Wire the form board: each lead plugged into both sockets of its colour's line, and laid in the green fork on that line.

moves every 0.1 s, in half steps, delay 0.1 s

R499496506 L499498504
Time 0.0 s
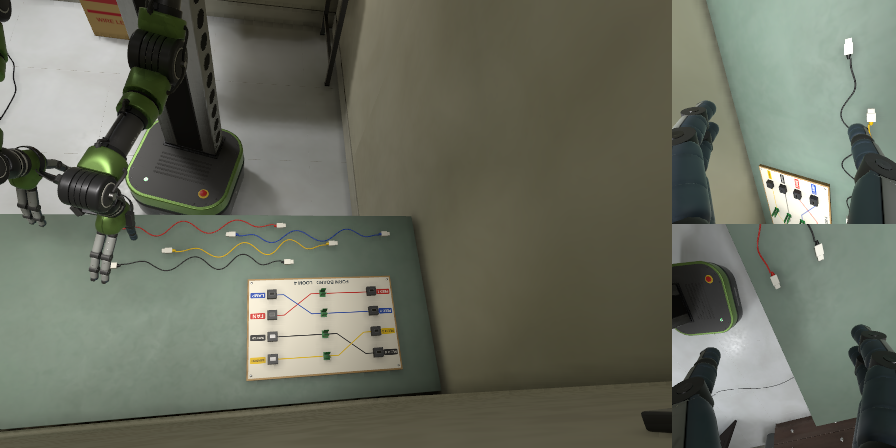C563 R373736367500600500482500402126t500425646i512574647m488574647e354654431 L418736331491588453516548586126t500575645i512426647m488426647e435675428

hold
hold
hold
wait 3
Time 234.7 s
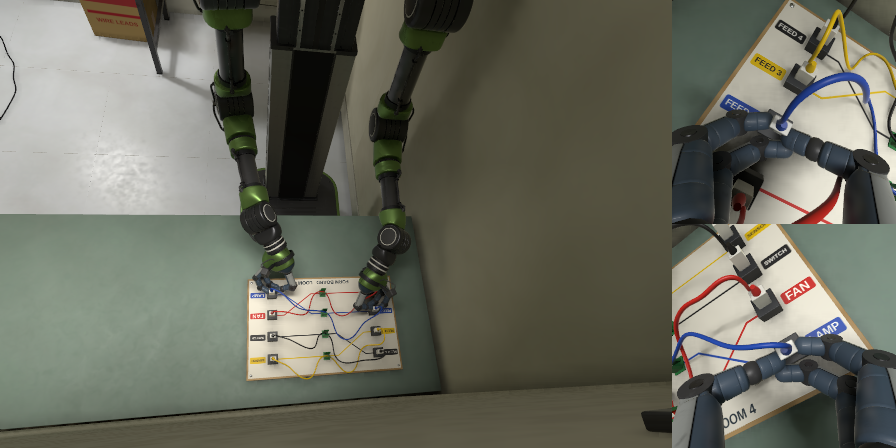C563 R511783326497581441407519531000t500493626i512518632m488499625e472725445 L584783318517582445413486452000t500506626i512482633m488502626e583725441

R500510498 L500508498
R502508500 L498508498
R504508501 L496508501
R502508504
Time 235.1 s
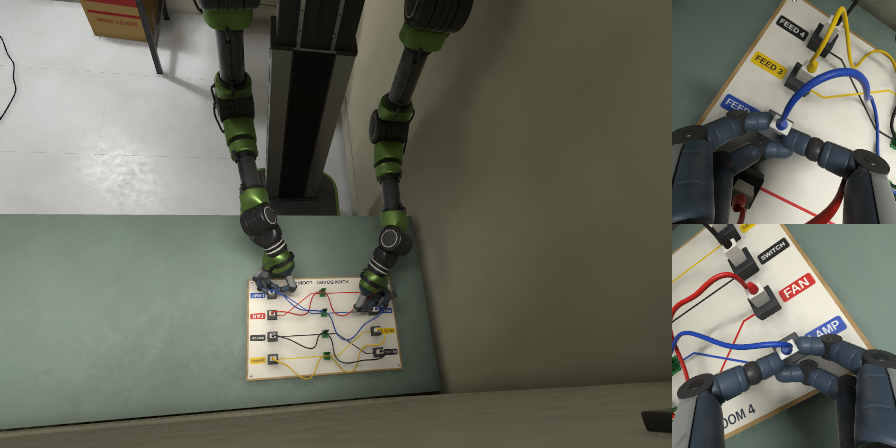C563 R511784326496583444407517532000t500493626i512517632m488498625e472725444 L584784318517583447414487452000t500506626i512482633m488502626e584725440

L497508504
R501508504t500512492i500479489 L499508504
hold
R498506502 L498504502
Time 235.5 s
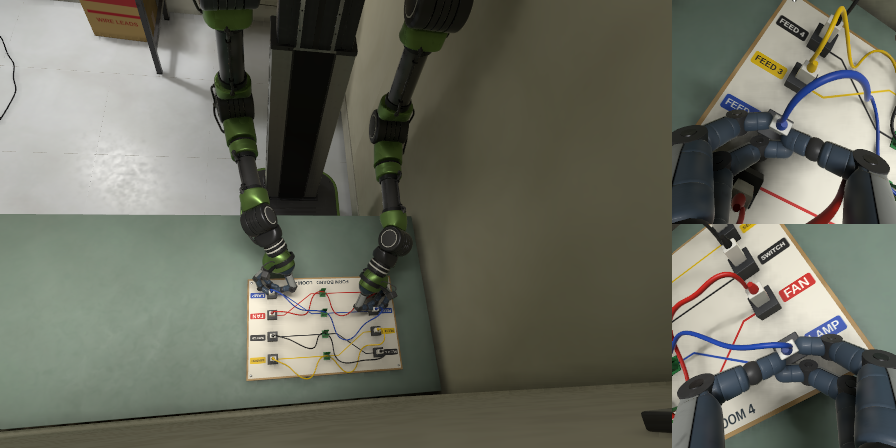C563 R511784326496583444407517532000t500493626i512517632m488498625e472725444 L584784318517583447414487451000t500506626i512482633m488502626e584725440

R499500504 L498500502
R499496504 L498494502
R499490504 L499490504
R499488504 L499488504
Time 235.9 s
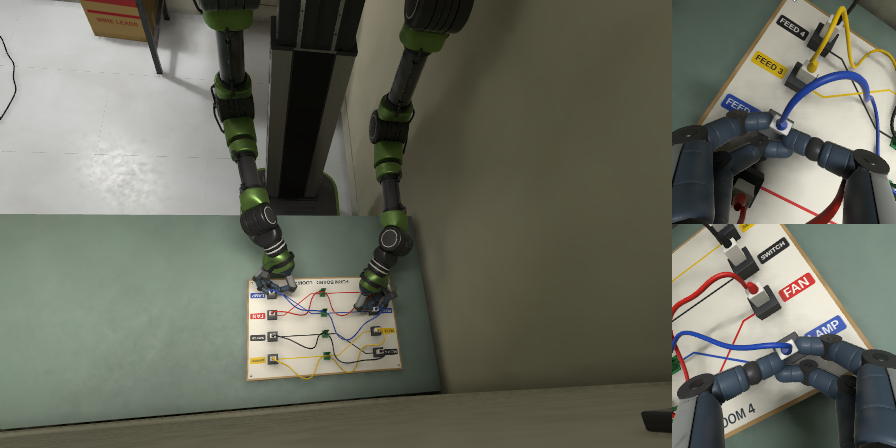C563 R511784326496583445407517532000t500493627i512517632m488498625e472725445 L584783318517584448413487452000t500506626i512482634m488502626e584725441

Rt500511494i500480489m500497499
R501490504500500498500t500512492i500480488m500497498 L498490502500500500500
R501492504i500479487m500496497
Rt500513491m500495497
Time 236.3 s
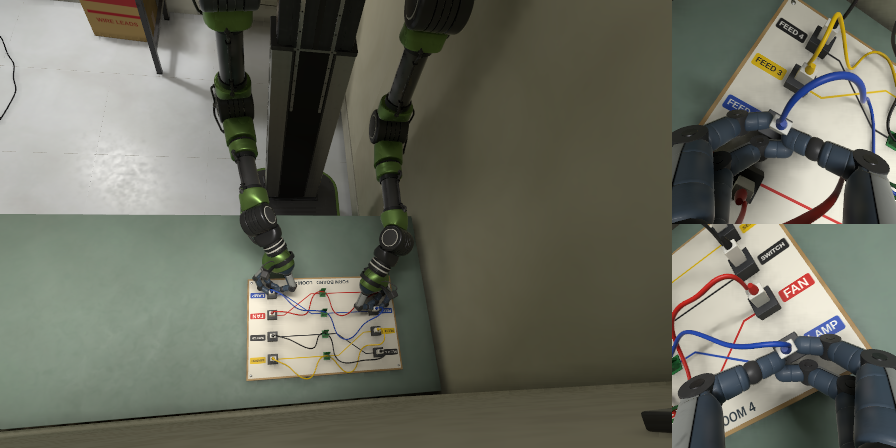C563 R511783327497583445407518532000t500492628i512517633m488498626e472725445 L584782318517584448413487451000t500506626i512483634m488502626e583725441

L500498502
hold
L501498504496500501500
R498494502 L501498504494498499500
R498496502 L501500504492498499500
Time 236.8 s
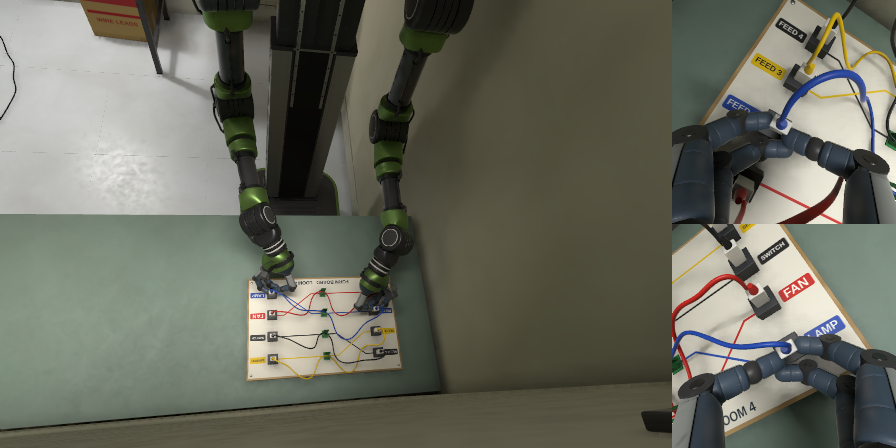C563 R511783327497583445407518532000t500492628i512517633m488498626e472725445 L584782318517584448413487452000t500506626i512483634m488502626e583725442

L500502502492498499500
L500506502
R498498502 L500506502494500501500
L500506502
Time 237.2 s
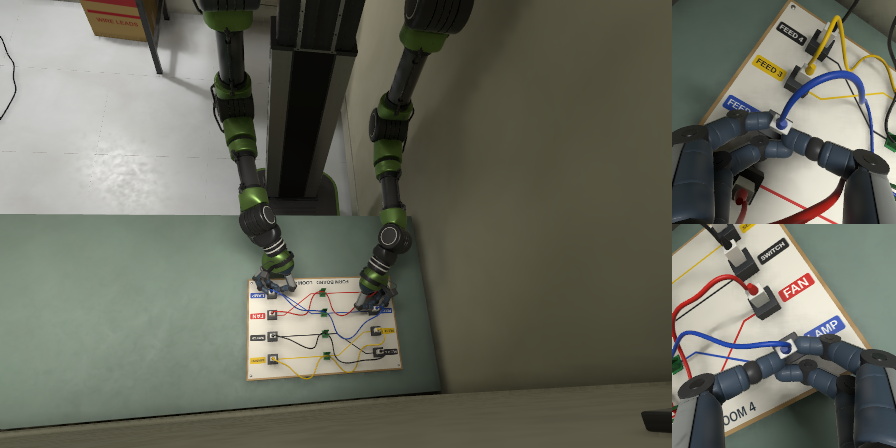C563 R511783327497583445407518532000t500492628i512517632m488498626e472725445 L584782318517582445414486451000t500506626i512483634m488502626e583725443

hold
L498504502
hold
Rt500513492i500478486
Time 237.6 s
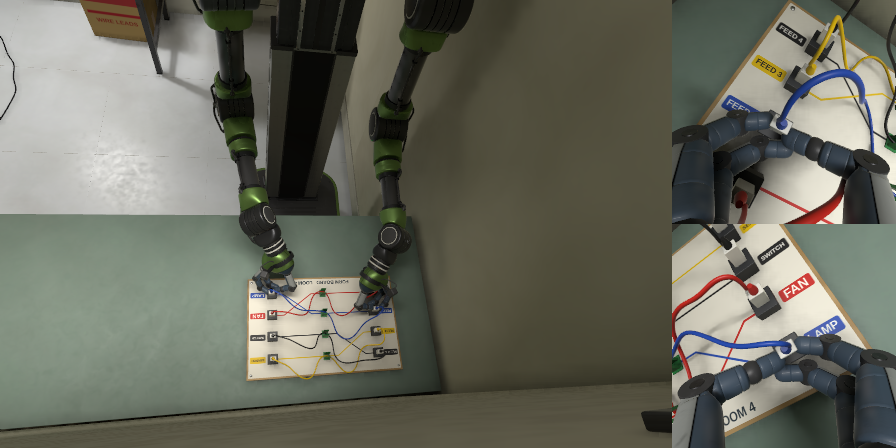C563 R511783327497583445407518532000t500492628i512517632m488498626e472725445 L584783318517581443414484452000t500506626i512483634m488502626e583725443

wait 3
L498500502
L496500502
hold
L494500503
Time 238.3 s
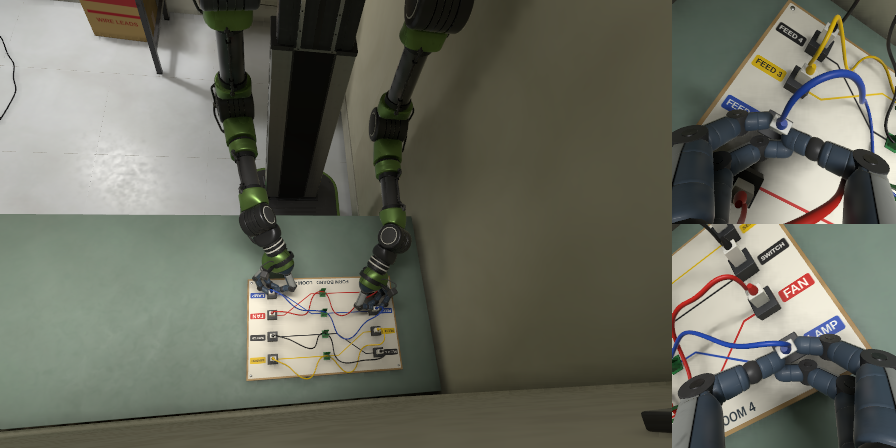C563 R511783327497583445407518532000t500492628i512517632m488498626e472725445 L584783318517581443414484452000t500506626i512483634m488502626e583725443

hold
hold
L496500502
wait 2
L500500502
L502500502
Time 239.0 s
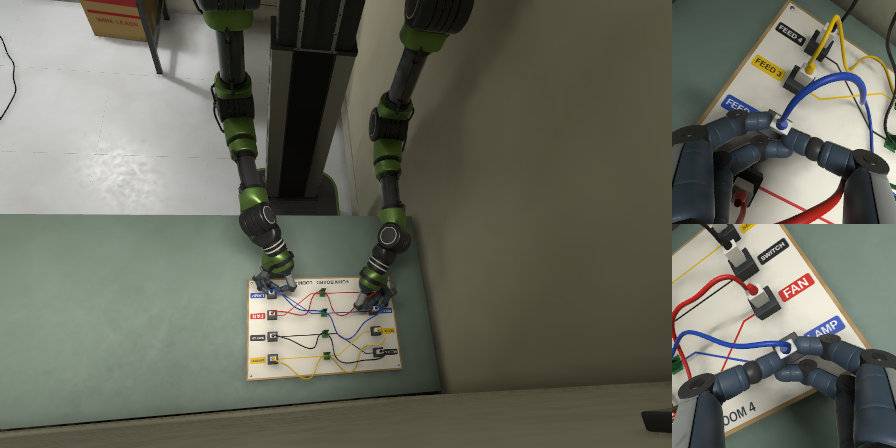C563 R511783327497583445407518532000t500492628i512517632m488498626e472725445 L584783318517581443414484452000t500506626i512483634m488502626e583725443

L504500503
hold
hold
L502500502
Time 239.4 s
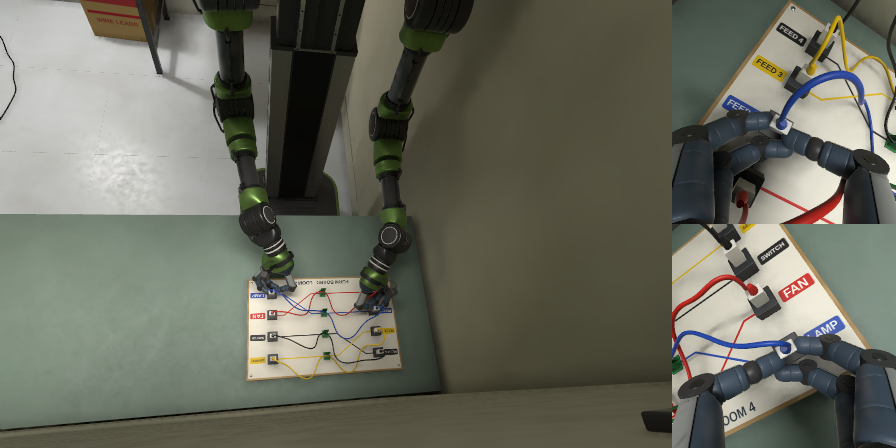C563 R511783327497583445407518532000t500492628i512517632m488498626e472725445 L584783318517581443414484452000t500506626i512483634m488502626e583725443

hold
Rt500513493i500478485
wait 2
L500502502505500495500
L498502502513500494500
L498504502519500494500
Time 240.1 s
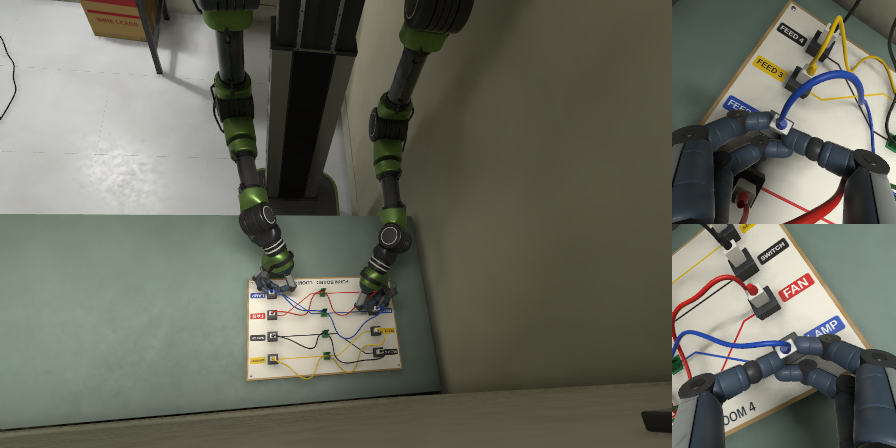C563 R511783327497583445407518532000t500492628i512517632m488498627e472725445 L584783318518582445414487451000t500506626i512483634m488502626e583725442

L498506502522500497500
L500506502522500499500
L500508502520500501500
L500508502516500502500
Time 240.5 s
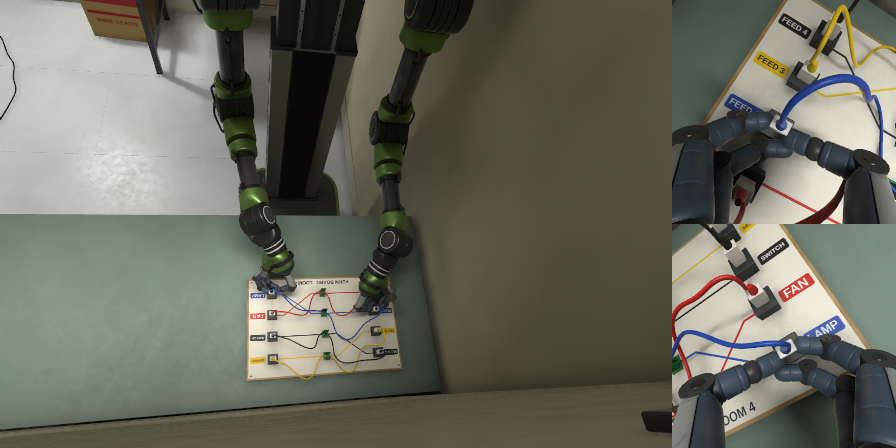C563 R511783327497583445407518532000t500492628i512517632m488498627e472725445 L584783318519586453413493450000t500506626i512483634m488502626e583724439

L500508502
L501508504
hold
hold
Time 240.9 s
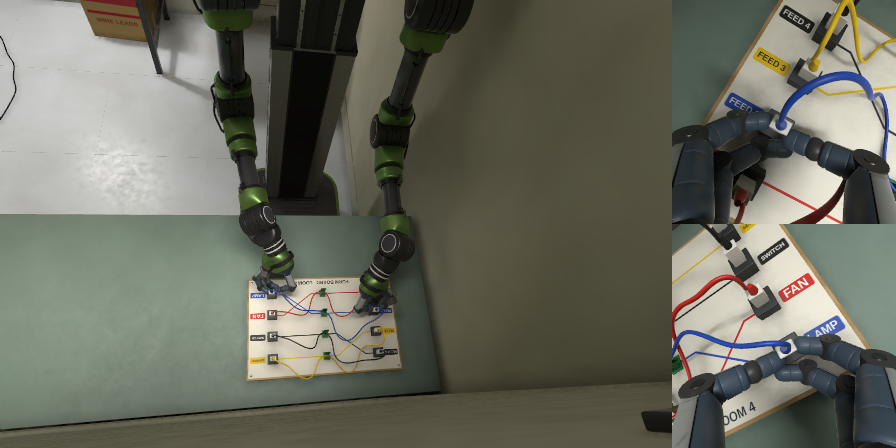C563 R511783327497583445407518532000t500492628i512517632m488498627e472725445 L584783318519589458413495450000t500506626i512483634m488502626e584724436

L501508506
hold
L501508508
Rt500512493i500477484 L501508510
hold
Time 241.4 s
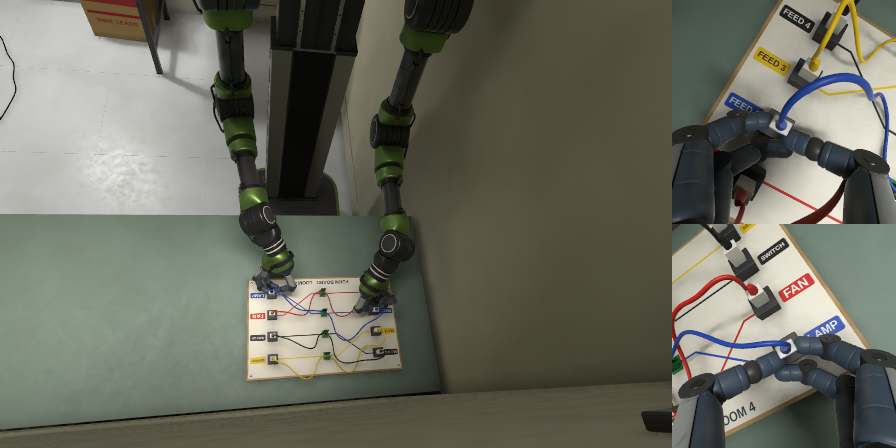C563 R511783327497583445407518532000t500492628i512517632m488498627e472725445 L584783318519589458413495450000t500506626i512483634m488502626e584724436

hold
hold
L501508508
L501510508
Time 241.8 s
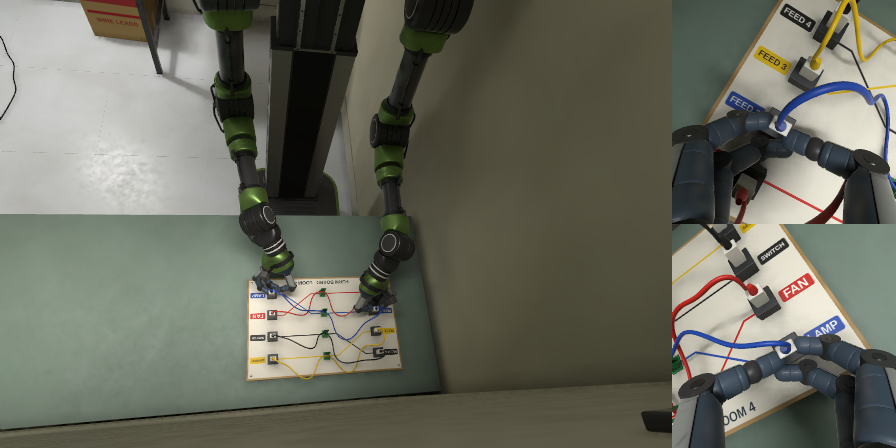C563 R511783327497583445407518532000t500492628i512516632m488498627e472725445 L584784318519589458413495450000t500506626i512483634m488502626e584724436

L499512508
hold
hold
L501512506
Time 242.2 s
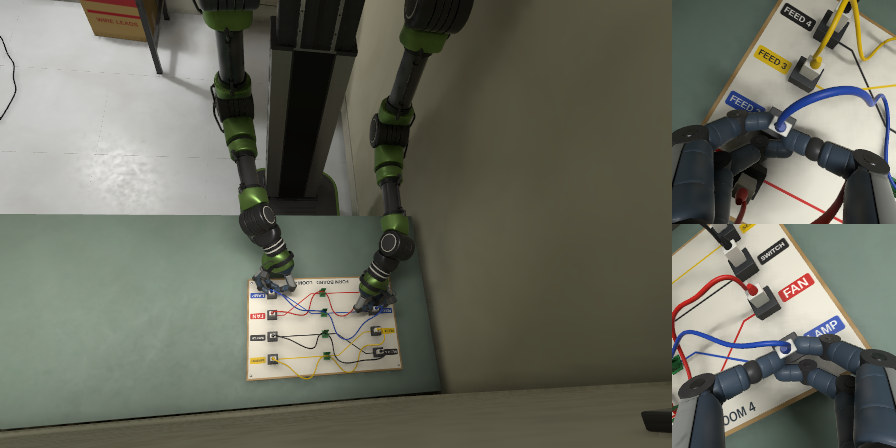C563 R511783327497583445407518532000t500492628i512516632m488498627e472725445 L584784318519589458413495450000t500506626i512483633m488502626e584724436

hold
hold
hold
hold
L501512504
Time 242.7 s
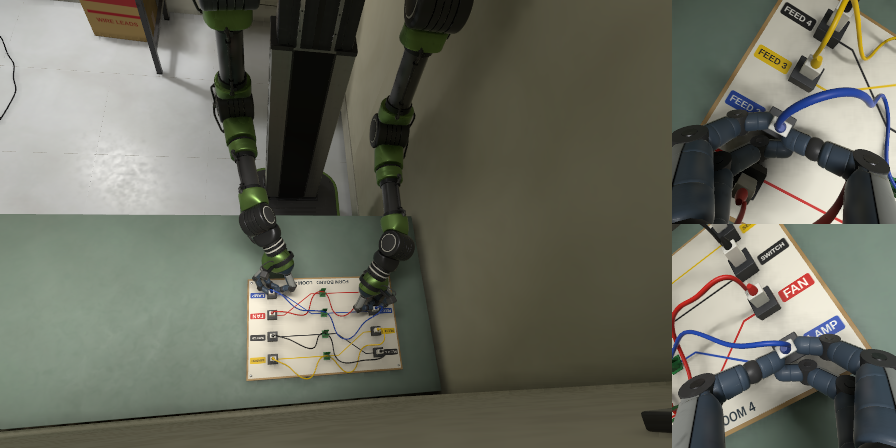C563 R511783327497583445407518532000t500492628i512516632m488498627e472725445 L584784318519589458413495450000t500506626i512483633m488502626e584724436

L502512502
L502512500
hold
L500512500
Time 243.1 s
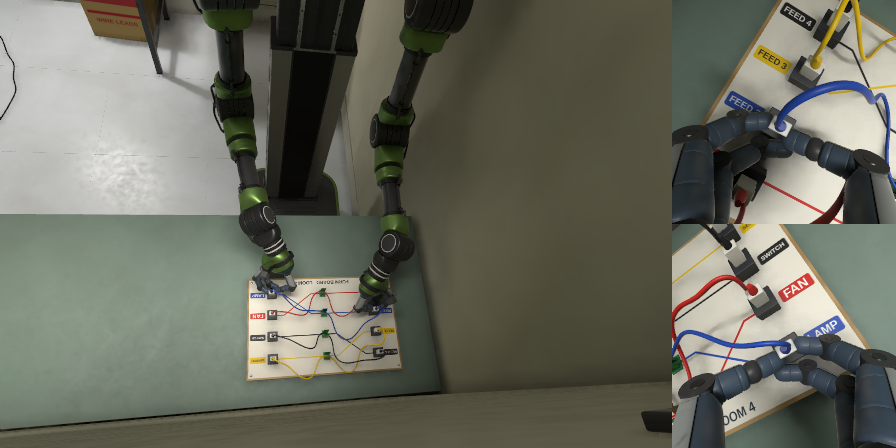C563 R511783327497583445407518532000t500492628i512516632m488498627e472725445 L584784318519589458413495450000t500506626i512483633m488502626e584724436

L500512502
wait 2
L502506502t500490494i500519490m500503499
L502500502t500499498i500511493m500493502
L504500503t500511503i500501497m500484504
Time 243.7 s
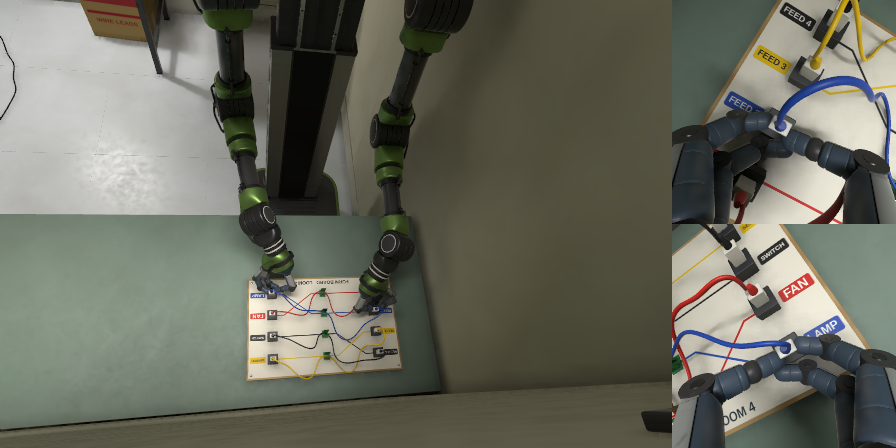C563 R511783327497583445407518532000t500492628i512516632m488498627e472725445 L584784318519589458413495450000t500507626i512483633m488501626e584724436

Lt500514504i500497498m500480505
Rt500512494i500477483 L502498504t500514504i500496498m500483504
L502496502i500496499m500486503
L504496501t500503501i500498500m500489503
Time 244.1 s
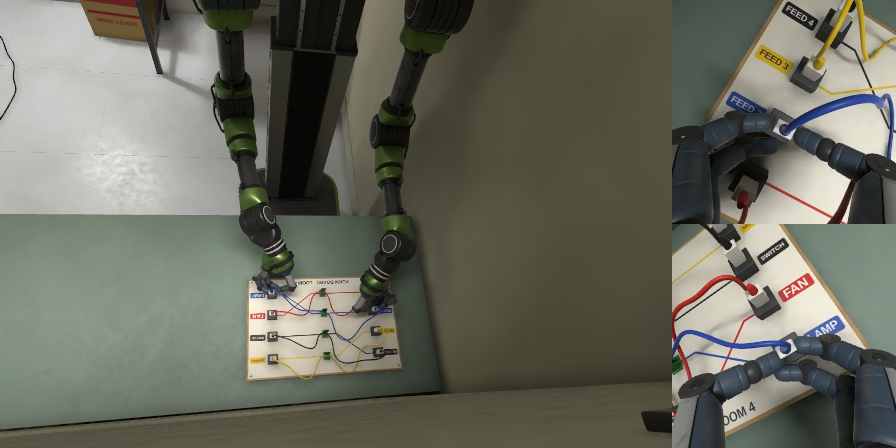C563 R511783327497583445407518532000t500492629i512516632m488498627e472725445 L584784318518589459413495450021t500521630i512481630m488484629e584724436

L504494501t500499500
L502492504m500501500
L501490504i500501500
L501490504
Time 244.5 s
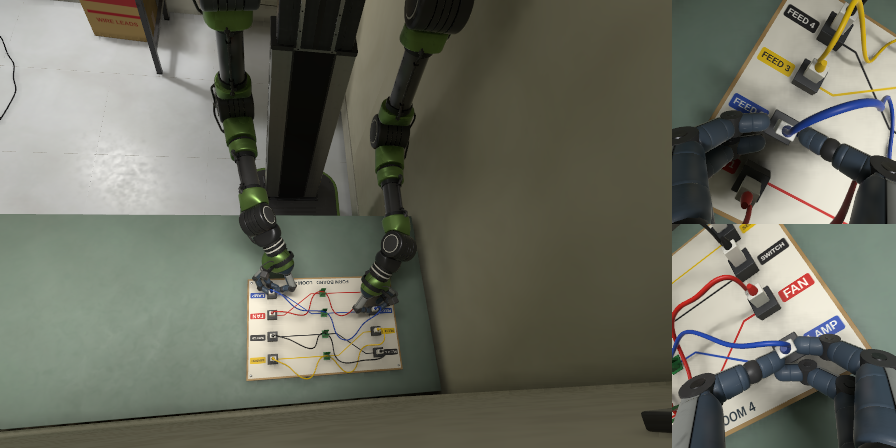C563 R511783327497583445407518532000t500492629i512516632m488498627e472725445 L585784318519589459413495450026t500521630i512479631m488476631e584724436

L501490504
Lm500501500
L501496504
hold
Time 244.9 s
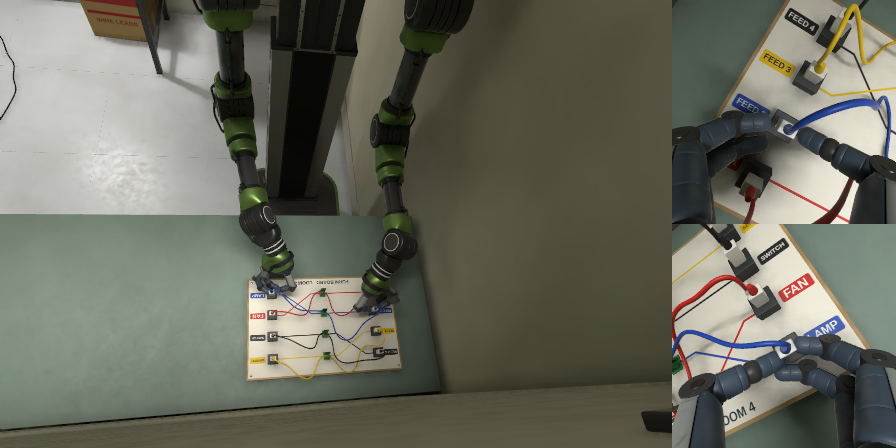C563 R511783327497583445407518532000t500492629i512516632m488498627e472725445 L585782319519589459413495450024t500521630i512480630m488479631e584724437

hold
L496498502t500495500i500505500m500505500
L494496501
Lt500495500i500505500m500505500
Lt500495500i500505500m500505500
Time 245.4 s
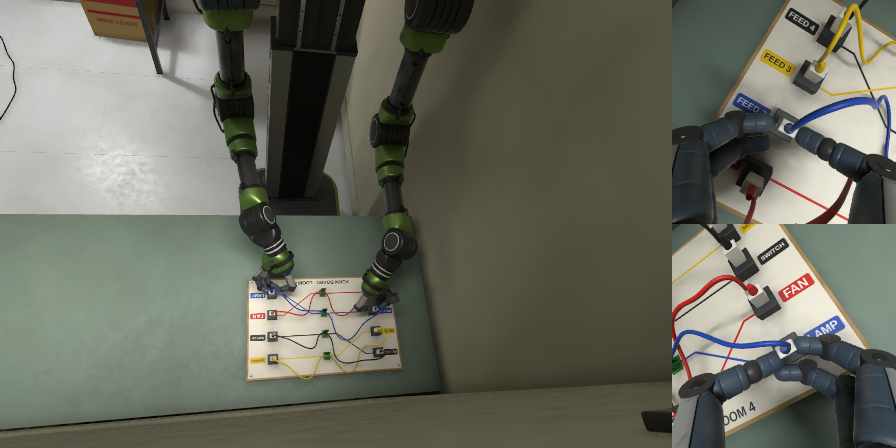C563 R511783327497583445407518532000t500492629i512516632m488498627e472725445 L585782319519589459413495450016t500517630i512484631m488483631e584724437

Lt500495500i500505500m500505500
Lt500499500i500501500m500505500
Li500499500m500505500
L498500500m500505500
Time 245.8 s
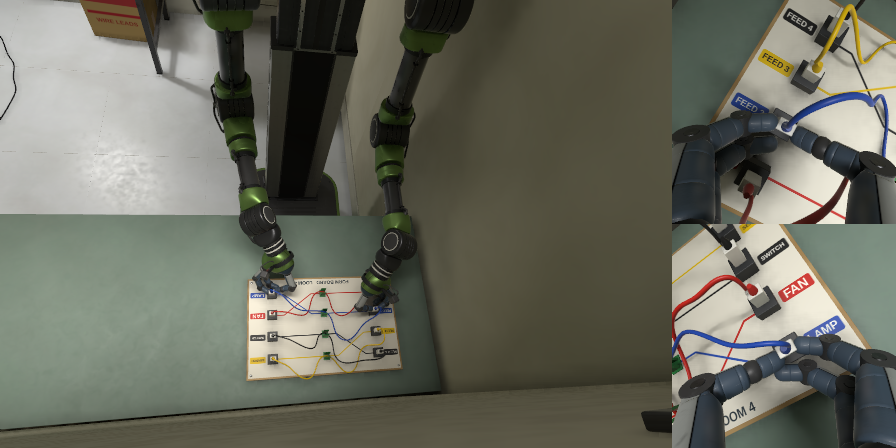C563 R511783327497583445407518532000t500492629i512516632m488498627e472725445 L585782319519589459413495450010t500514630i512486631m488489631e584724437

Lm500505499
Lt500498499i500502499m500500499
Lt500492495i500507497m500504497
Lt500486491i500512494m500508495
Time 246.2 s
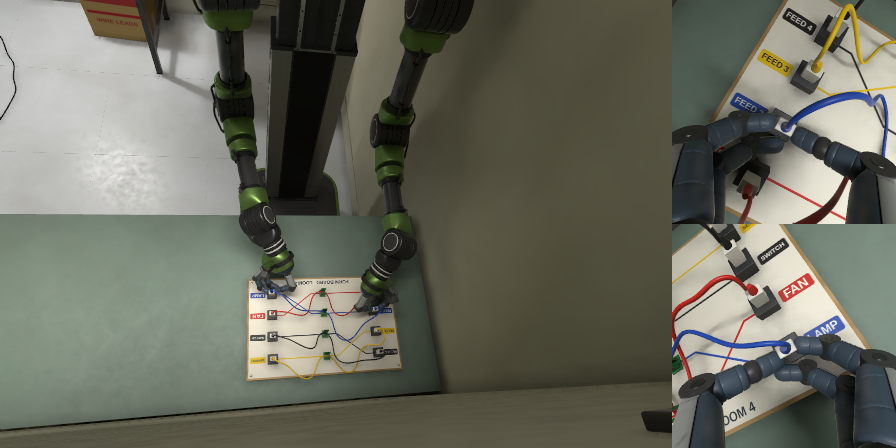C563 R511783327497583445407518532000t500492629i512516632m488498627e472725445 L585782319519589459413495450008t500514630i512485631m488493630e584724436

Lt500483488i500515492m500511493
Lt500486490i500516491
Lt500487491i500518490m500506497
hold
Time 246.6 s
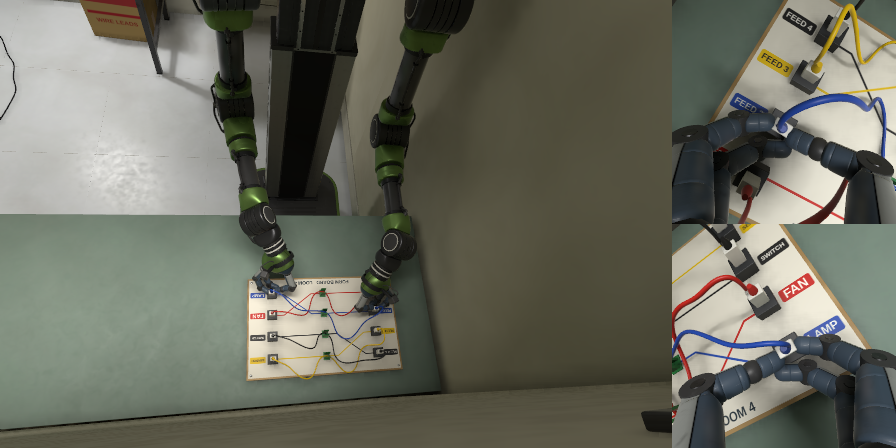C563 R511783327497583445407518532000t500492629i512516632m488498627e472725445 L585782319519589459414495450000t500509627i512485631m488501626e584724436

L498498502499500496500t500487492
L500500502501498492500
Rt500511494i500477482 L500504500503498490500
L500506500
L502510500501500494500i500519489
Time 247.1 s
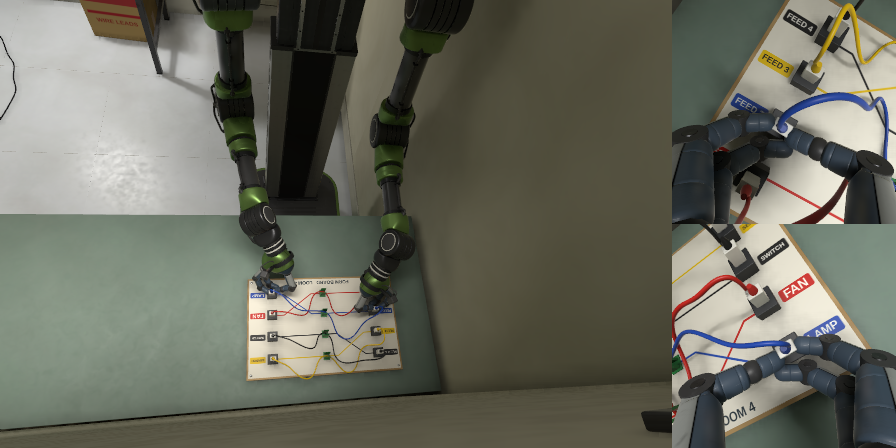C563 R511783327497583445407518532000t500492629i512516632m488498627e472725445 L585782318522589459414498449000t500509627i512485631m488501626e583724436

L502512500t500485490i500517491
L502514500501500496500
L500514500505500495500
L500516502504500498500
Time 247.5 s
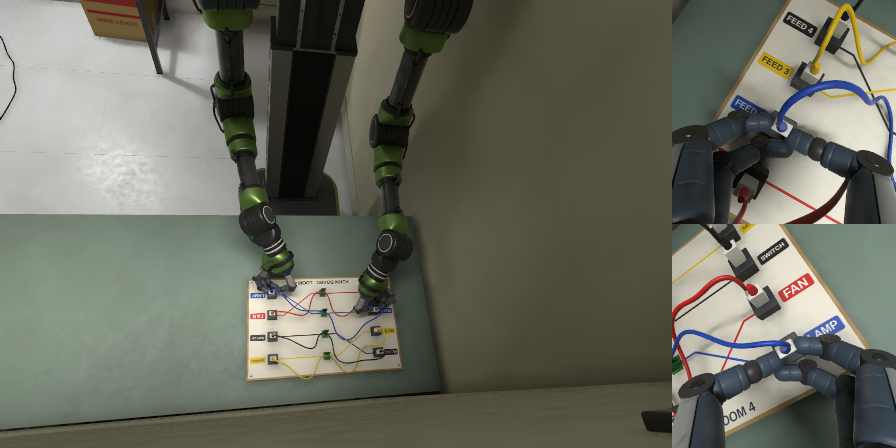C563 R511783327497583445407518532000t500492629i512516632m488498627e472725445 L585782318524588459414500449000t500509627i512484631m488502626e583724435

L503514506499500504500
L503514508495500507500
L503514508499500504500
L503512506502500500500
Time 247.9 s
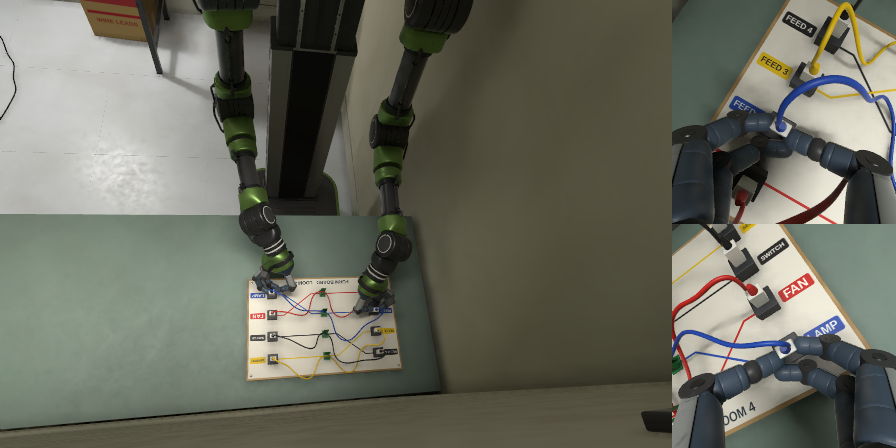C563 R511783327497583445407518532000t500492629i512516632m488498627e472725445 L584783318523588458414499449000t500508626i512484631m488502626e583724436

hold
hold
hold
hold
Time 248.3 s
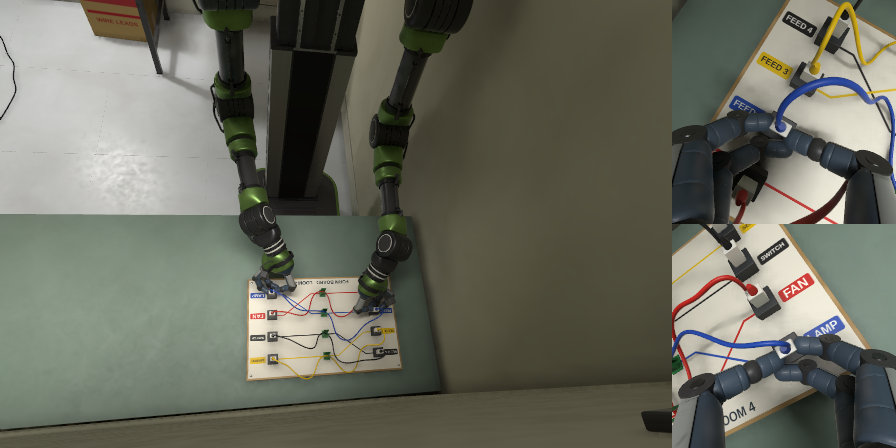C563 R511783327497583445407518532000t500492629i512516632m488498627e472725445 L584783318524588459414500449000t500508626i512484631m488502626e583724435

L501512508
hold
hold
L501512508
hold
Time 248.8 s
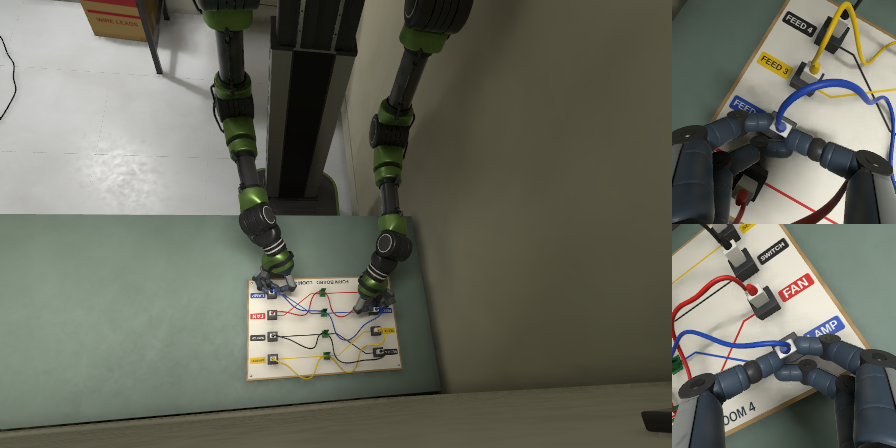C563 R511783327497583445407518532000t500492629i512516632m488498627e472725445 L584783318524588459414500449000t500508626i512484631m488502626e583724435

hold
L501508506498500498500
L501502504492500497500
L501502504486500498500
